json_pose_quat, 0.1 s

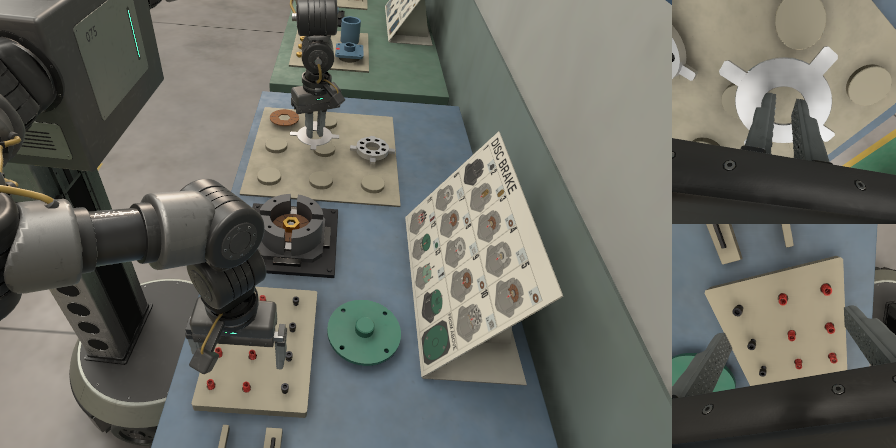R 446 -435 115, 0 0 -100, -100 -5 0, 110. L 482 209 111, 0 1 -100, -88 -47 0, 17. Base. Camera 583 -790 769, -2 72 -70, 99 9 6
{"right": {"position": [0.446, -0.435, 0.115], "rotation": [0.001, -0.724, 0.690, -0.002], "gripper": 0.110}, "left": {"position": [0.482, 0.209, 0.111], "rotation": [0.002, -0.856, 0.517, 0.001], "gripper": 0.017}, "base": [0.000, 0.000, 0.000]}

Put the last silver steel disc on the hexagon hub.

{"right": {"position": [0.446, -0.435, 0.116]}, "left": {"position": [0.478, 0.149, 0.111], "rotation": [0.001, -0.856, 0.517, 0.001], "gripper": 0.020}}
